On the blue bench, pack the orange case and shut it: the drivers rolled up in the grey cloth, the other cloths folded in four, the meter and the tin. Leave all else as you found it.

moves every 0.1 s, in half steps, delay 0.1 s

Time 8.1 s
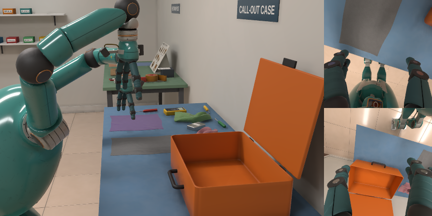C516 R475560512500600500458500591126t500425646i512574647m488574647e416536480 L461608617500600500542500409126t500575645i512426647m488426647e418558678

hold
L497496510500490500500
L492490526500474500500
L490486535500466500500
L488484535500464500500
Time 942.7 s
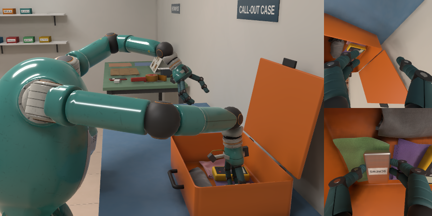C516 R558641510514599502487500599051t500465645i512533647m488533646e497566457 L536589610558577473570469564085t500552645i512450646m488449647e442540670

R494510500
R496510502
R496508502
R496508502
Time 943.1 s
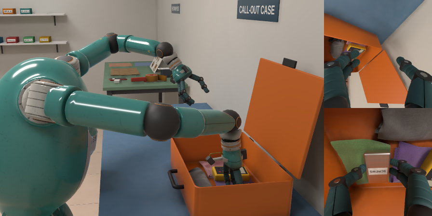C516 R557643510514599502487500599051t500465645i512533647m488533646e497567457 L536589610558577473570469564085t500552645i512450646m488449647e442540670

R496508500i500488497
R498508500
R500506500
R500506500
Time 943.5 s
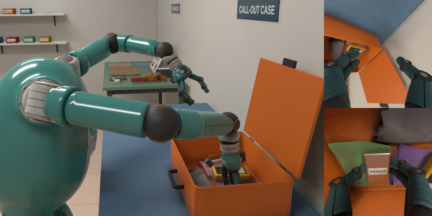C516 R556645510514599502487500599051t500465645i512533647m488533646e497568457 L536589610558577474570469564085t500552645i512450646m488449647e442540670

R500506500
R500508500
R500508500
R498508500
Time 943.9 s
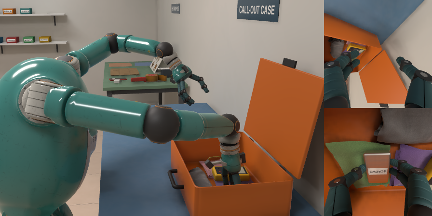C516 R556646510514599502487500599051t500465645i512533646m488533646e497569457 L536589610558577474570469564085t500552645i512450646m488449647e442540670

hold
R500500500
hold
hold
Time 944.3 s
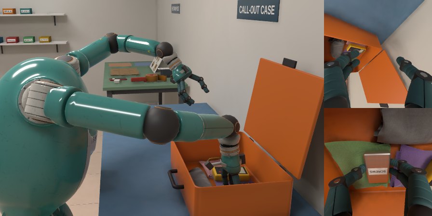C516 R556647510514599502487500599051t500465645i512533646m488532646e497569457 L536589610558577474570469564085t500552645i512450646m488449647e442540670

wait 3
Rt500515498i500490499m500489498
Rt500507499i500495499m500495499
Rt500499500i500501500m500501500
Rt500498500i500502500m500502500
Rt500497500i500503500m500503500
Rt500497500i500504500m500504500
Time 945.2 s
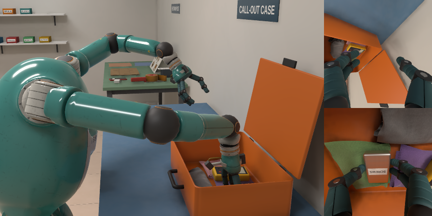C516 R556647510514599502487500599055t500463645i512535646m488534646e497569457 L536589610558577473570469564085t500552645i512450646m488449647e442540670

Rt500494500i500507500m500507500
Rt500495500
Rt500497500
Rm500502500
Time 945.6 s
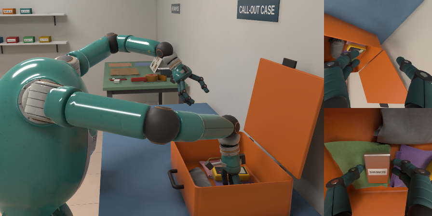C516 R556647510514599502487500599066t500457645i512541646m488540646e497569457 L536589610558577473570469564085t500552645i512450646m488449647e442540670

hold
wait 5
R498488500
R496476500
R498470500
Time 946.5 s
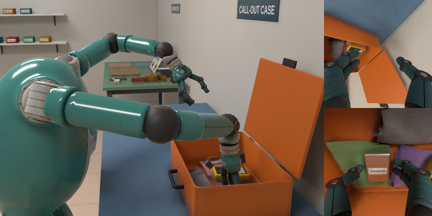C516 R556645510514599502487500599067t500457645i512542646m488541646e497569457 L536589610558577473570469564085t500552645i512450646m488449647e442540670

R498472502
R498472500
R500472498498500498500
R512474495494500496500
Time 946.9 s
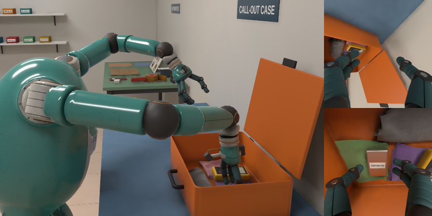C516 R555639510514599502487500599067t500457645i512542646m488541646e497565456 L536589610558577473570469564085t500552645i512450646m488449647e442540670

R525476489490498493500
R531478486487496491500
R531478484487496491500
R531478486487498491500
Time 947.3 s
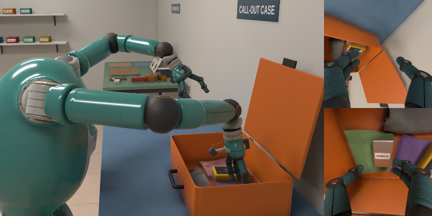C516 R561634507520598494485509598067t500457645i512542646m488541646e498562457 L536589610558577474570469564085t500552645i512450646m488449647e442540670

R531478484487498491500
R531478486487498489500
R529478486487498491500
R519488491490498495500
